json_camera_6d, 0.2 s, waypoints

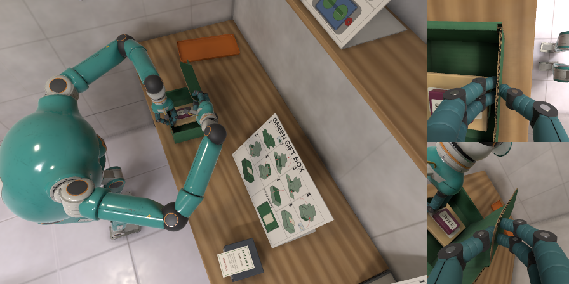R -64 -169 1075, -30 -61 73, 36 -78 -51, 0, tips 0 -8 145, 12 10 147, -12 4 146. L -197 -91 1246, 12 54 83, -94 32 -7, 0, tips 0 8 145, 12 -6 146, -12 -6 146. Base. Camera 1979, 3 -47 -88
{"right": {"position": [-0.064, -0.169, 1.075], "rotation": [-0.884, -0.105, -0.456, 0.356, -0.783, -0.510], "gripper": 0.000, "thumb": [0.000, -0.008, 0.145], "index": [0.012, 0.010, 0.147], "middle": [-0.012, 0.004, 0.146]}, "left": {"position": [-0.197, -0.091, 1.246], "rotation": [0.308, 0.774, -0.553, -0.944, 0.322, -0.074], "gripper": 0.000, "thumb": [0.000, 0.008, 0.145], "index": [0.012, -0.006, 0.146], "middle": [-0.012, -0.006, 0.146]}, "base": [0.000, 0.000, 0.000]}

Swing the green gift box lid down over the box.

{"right": {"position": [-0.068, -0.159, 1.090], "rotation": [-0.949, 0.147, -0.278, 0.058, -0.786, -0.615], "gripper": 0.000, "thumb": [0.000, 0.015, 0.131], "index": [0.012, -0.013, 0.136], "middle": [-0.012, -0.011, 0.139]}, "left": {"position": [-0.197, -0.091, 1.246], "rotation": [0.310, 0.773, -0.554, -0.943, 0.324, -0.074], "gripper": 0.000, "thumb": [0.000, -0.015, 0.131], "index": [0.012, 0.013, 0.136], "middle": [-0.012, 0.013, 0.136]}, "base": [0.000, 0.000, 0.000]}
